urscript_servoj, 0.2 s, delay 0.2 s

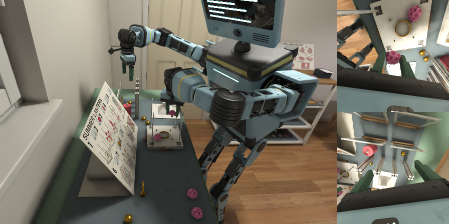R joints 136 63 -107 96 -78 95 -148, 484 -400 1092, 1 0 -100, 0 -100 0, 110. L joints 113 7 -92 100 100 -81 135, 367 -72 1003, -13 -12 -98, 68 -73 0, 38. Torso joints 459. Base. Camera 827 648 1514, -45 -73 -51, -88 47 8
servoj([2.3652, 1.1031, -1.8588, 1.6726, -1.3623, 1.6563, -2.5906]) # right
rq_move(0) # right
servoj([1.9763, 0.1157, -1.5989, 1.7369, 1.7489, -1.4175, 2.3619]) # left
rq_move(168) # left
set_torso([0.459])
set_base([0.000, 0.000, 0.0000])

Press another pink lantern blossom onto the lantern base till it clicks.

servoj([2.3621, 1.1025, -1.8604, 1.6718, -1.3626, 1.6539, -2.5911]) # right
servoj([1.8762, 0.1080, -1.6985, 1.7231, 1.6361, -1.3221, 2.3512]) # left
rq_move(196) # left
set_base([0.000, 0.000, -0.0001])
